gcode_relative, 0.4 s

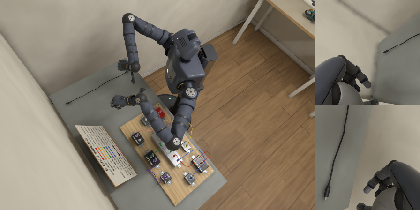R 412 -177 140, -30 -60 -74, 95 -27 -17, 10, tips 15 29 124, 15 65 125, 6 43 74, -10 40 66, -21 39 60. L 536 178 227, 38 10 -92, -75 62 -24, 10, tips 15 -29 124, 15 -65 125, 6 -43 74, -10 -40 66, -22 -39 60. Base. Camera 563 759 1448, -21 -40 -89, -96 24 12

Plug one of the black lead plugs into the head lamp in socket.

T1 G91 G1 X-3.0 Y-17.9 Z-29.7 A-4.4 B5.4 C-14.6 S9.3
T2 G91 G1 X-6.0 Y-6.2 Z-8.8 A0.4 B-0.6 C-0.6 S10.3
